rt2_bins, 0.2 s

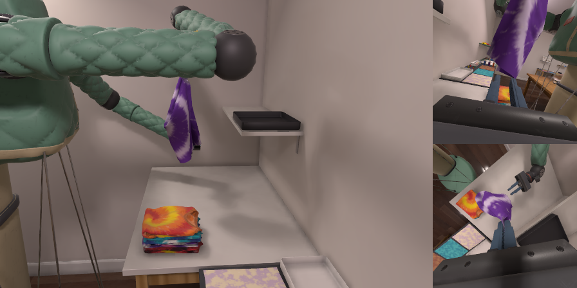R 562 221 1399, 8 15 -99, 47 87 17, 2. L 580 331 1062, -13 -98 12, -99 13 2, 20. Base. Camera 442 -1033 1472, 19 94 -27, 98 -19 2

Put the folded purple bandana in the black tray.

0 128 128 128 128 128 128 255 132 125 127 116 129 122 208 128 128 128
